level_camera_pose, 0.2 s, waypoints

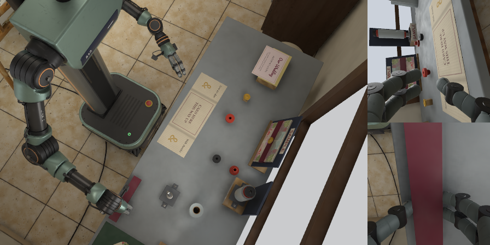R -257 1410 46, 1 100 -1, 87 -2 -49, 31, tips 0 -26 145, 12 22 146, -12 22 146. L -6 1318 620, 48 34 -81, -17 94 29, 19, tips 0 19 145, 12 -18 146, -12 -18 146. Base. Camera 2189, 1 96 28, 100 -1 0
R436852262501600499587498451031t500500500i500500500m500500500 L499830405548534419483594529019t500500500i500500500m500500500 B500500500

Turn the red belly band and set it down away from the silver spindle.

R436853261501600499587498451017t500507498i500494498m500494499 L499830405548534419482594529020t500501500
